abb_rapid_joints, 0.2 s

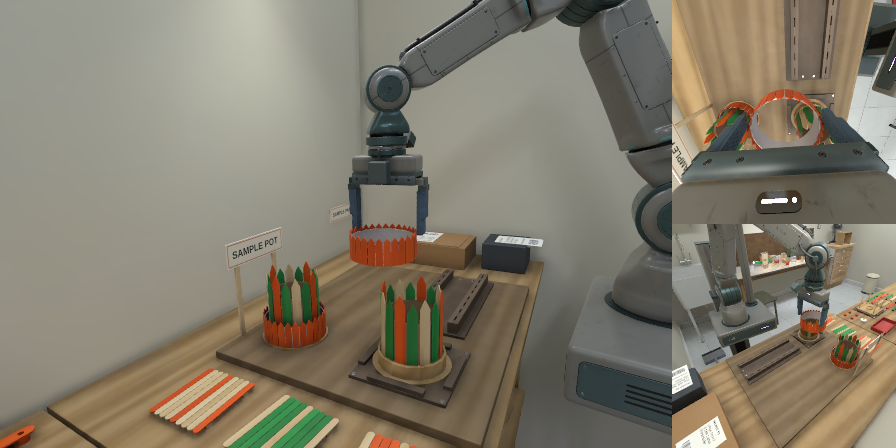R joints -5 17 31 106 -11 60 121, 452 230 214, 0 -1 -100, -99 -17 0, 108. Torso joints 479. Camera 110 801 363, 61 -76 -21, -78 -62 -4
MoveAbsJ [-4.7,17.3,31.1,105.9,-10.9,59.8,120.5], vmax, fine, tool0;
g_MoveTo 107.7;
Set_torso [479.5];

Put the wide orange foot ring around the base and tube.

MoveAbsJ [-8.9,14.0,32.5,109.5,-9.2,59.0,126.9], vmax, fine, tool0;
g_MoveTo 102.9;
